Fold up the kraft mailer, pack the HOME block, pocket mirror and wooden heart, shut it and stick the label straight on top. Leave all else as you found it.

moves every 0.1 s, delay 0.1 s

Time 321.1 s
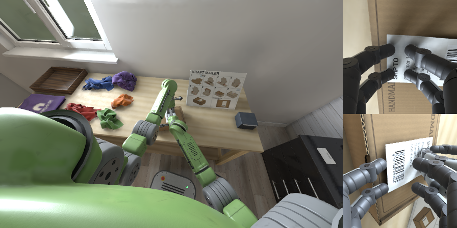C557 R500678351487575565485434573031t519476647i518524647m482523647r482476646e543629243 L497682374500600501519501402011t518513647i518486647m482486647r482514647e471620302 E517557

R501499496 Lm500486506
R502498494
R502498493 Lr500499500
R506493491t500499500i500501500m500502500r500499500 Lm500485505
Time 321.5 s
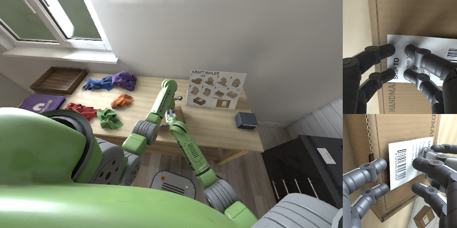C557 R501677349487575565485434573031t519476647i518524647m482523647r482476646e544629240 L497682374500600502519502402011t518513647i518486647m482487647r482513647e471620302 E517557

R513481487 Li500484505
R521474488499500500500t500495500i500505500m500506500r500495500
R527474495498500499500t500494500i500506500r500494500
R532476502497500499500 Lr500501500
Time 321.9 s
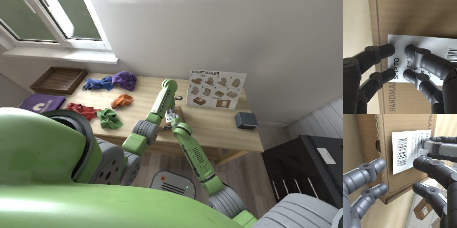C557 R506670343486575565485434573034t519475647i518525647m482526647r482475646e548627234 L497682374500600502519502402011t518513647i518486647m482487647r482512647e471620302 E517557

R535477507496500499500 Li500485505
R536478509495500499500
R536477509495500499500
R535478509496500499500 Li500486504
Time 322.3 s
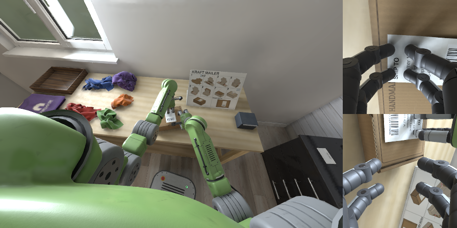C557 R520659344487578561484437576044t519470647i518530647m482529647r482470646e549624233 L497682374500600502519502402011t518513647i518486647m482487647r482513647e471620302 E517557

R535478509496501499500 Lm500485504
R527483507497501499500
R513492505498500499500
hold
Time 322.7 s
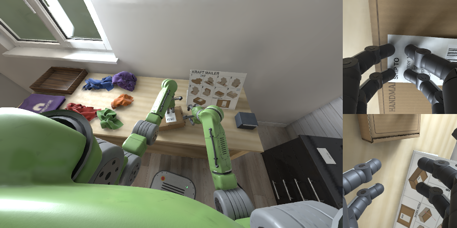C557 R533650345488581557484441579044t519470647i518530647m482530647r482470646e549620237 L497682374500600502519502402011t518513647i518486647m482487647r482513647e471620302 E517557

hold
hold
L497508496i500487504
L496500494
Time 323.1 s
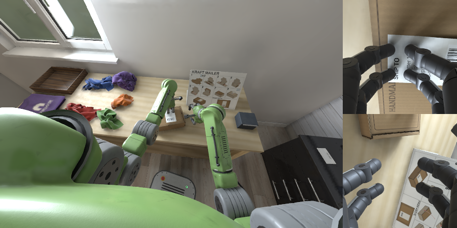C557 R534650346488581557483442580044t519470647i518530647m482530647r482470646e549620237 L497682374500600502519502402011t518513647i518486647m482487647r482513647e471620302 E517557

L496494492
L498490489500500500500i500494502m500493502
R499499498 L501491484i500506499m500502499
L503495480i500511497m500511497
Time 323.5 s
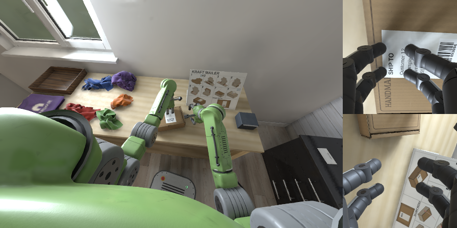C557 R534650345488582556483443580044t519470647i518530647m482530647r482470646e549619235 L496679369500600500519500402023t518513647i518474651m482473651r482513647e469620296 E517557

L503502481i500511496m500512496
L504508485i500507497m500509497
L503511492
L502511499
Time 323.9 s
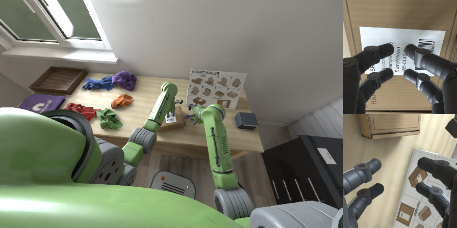C557 R534650345488582556483442580044t519470647i518530647m482530647r482470646e549619236 L497680363500600501519501402011t518513647i518485647m482485647r482513647e469622291 E517557

L501511501m500501500
L502510500
hold
hold
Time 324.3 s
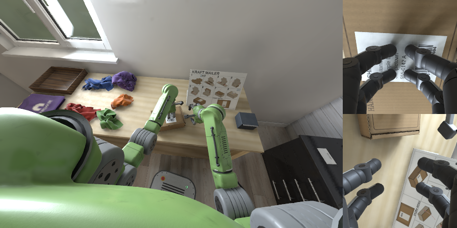C557 R534650345488582557483442580044t519470647i518530647m482530647r482470646e549620236 L498682364500600501519501402009t518513647i518488646m482488646r482513646e469622292 E517557

L499503498i500499501
L498497496
L498490493i500499501m500499501
L500485489
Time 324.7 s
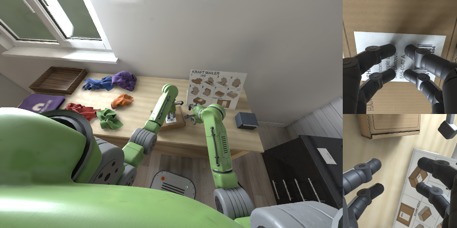C557 R534650345488582556483442580044t519470647i518530647m482530647r482470646e549619236 L497682362500600501519501402010t518513647i518487647m482487647r482513647e469622290 E517557

L502488483
L503495480i500501500m500501500
L503503482
L503509487
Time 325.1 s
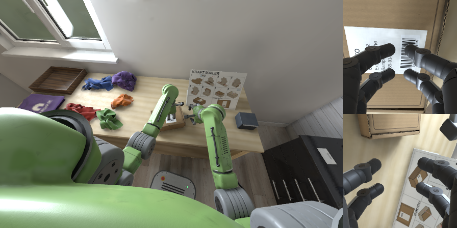C557 R534650345488582556483442580044t519470647i518530647m482530647r482470646e549619235 L498678357500600501519501402010t518513647i518486647m482486647r482513647e468622285 E517557

L502512494
L502512498
L502511500
L502509500
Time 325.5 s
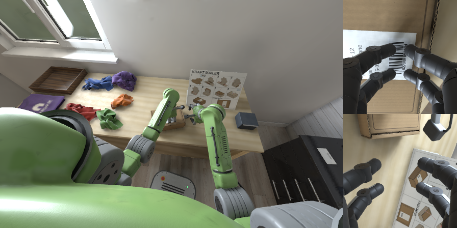C557 R534650345488582556483442580044t519470647i518530647m482530647r482470646e549619235 L499682353500600500519500402010t518513647i518487647m482487647r482513647e467624283 E517557

L501509498i500498500
Lm500497500
Li500497501m500497501
hold
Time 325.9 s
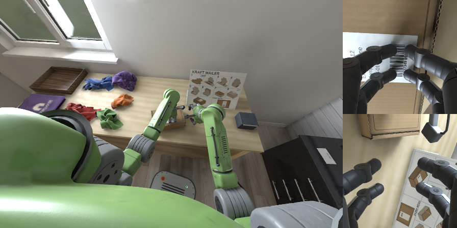C557 R534650345488582557483442580044t519470647i518530647m482530647r482470646e549620237 L500683355500600501519501402008t518512646i518488646m482488646r482513646e468624285 E517557

hold
hold
L499502498i500497502m500497502
L498494497t501504500i500494502m500495502r500503501
L497483497t500503500m500495501
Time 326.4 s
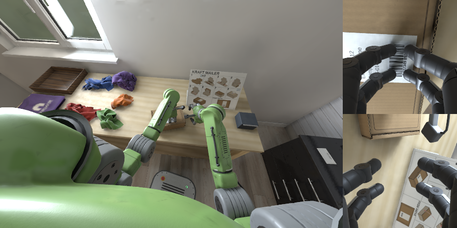C557 R534650345488582557483442580044t519470647i518530647m482530647r482470646e549620236 L500683354500600501519501402009t518513647i518487646m482487646r482513646e468624284 E517557

L497472499i500497500m500497500r500502500
L490462500501500501500t500506500i500495499m500494499r500507500
L480456503503500501500t500502500i500499499m500499500r500503500
L468462506503500501500t500507500i500494500m500494500r500507500
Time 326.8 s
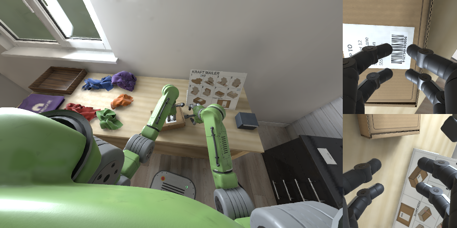C557 R534650345488582556483442580044t519470647i518530647m482530647r482470646e549619235 L497672353500600501519501402018t518517647i518482647m482482647r482516647e467620282 E517557

L458472508502500501500t500510500i500490500m500490500r500510500
L452479509502500501500t500511500i500489500m500490500r500511500
R500500500 L451481509502500501500e488499501
L450482509502500501500
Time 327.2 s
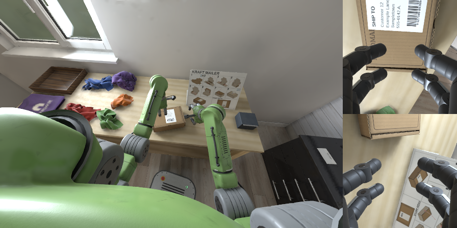C557 R534650345488582556483442580044t519470647i518530647m482530647r482470646e549620236 L481659357499600506519506402038t519527647i518473647m482473647r482526647e462616282 E517557

L450481509502500501500i500499500
L450480509503500501500
L454483508
L471489505502500501500
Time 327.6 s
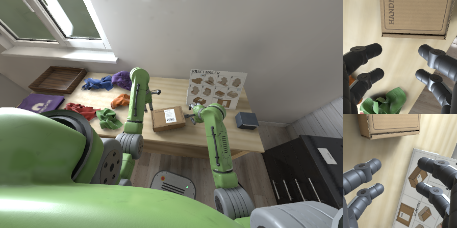C557 R534649345488582556483442580044t519470647i518530647m482530647r482470646e549619236 L460650361499600509519509402044t519530647i518470647m482471647r482530647e457613283 E517557

L490496501
hold
hold
hold
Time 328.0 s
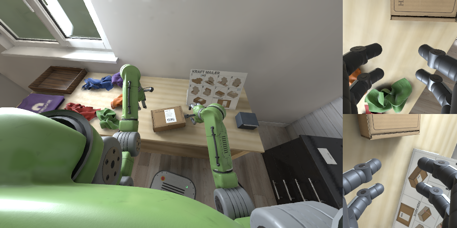C557 R534649345488582556483442580044t519470647i518530647m482530647r482470646e549619236 L452648363499599511518511402044t519530647i518470647m482471647r482530647e455612284 E517557

hold
hold
L501500499
hold
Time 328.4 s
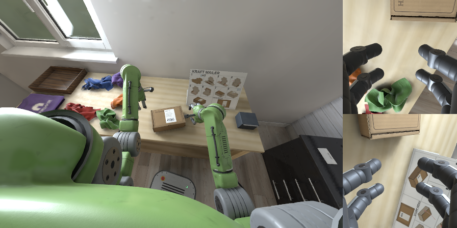C557 R534649345488582556483442580044t519470647i518530647m482530647r482470646e549619236 L452648363498599511519511402044t519530647i518470647m482471647r482530647e455612284 E517557

hold
hold
hold
hold
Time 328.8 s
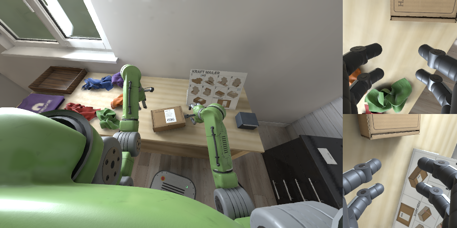C557 R534649345488582556483442580044t519470647i518530647m482530647r482470646e549619236 L453648363498599511519511402044t519530647i518470647m482471647r482530647e455612284 E517557

hold
hold
hold
hold
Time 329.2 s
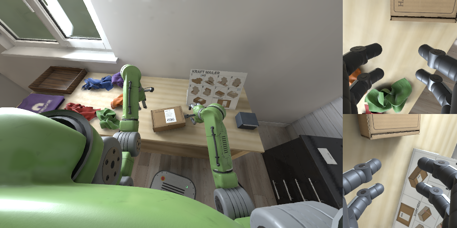C557 R534649345488582556483442580044t519470647i518530647m482530647r482470646e549619236 L453648363498599511519511402044t519530647i518470647m482471647r482530647e455612284 E517557

done
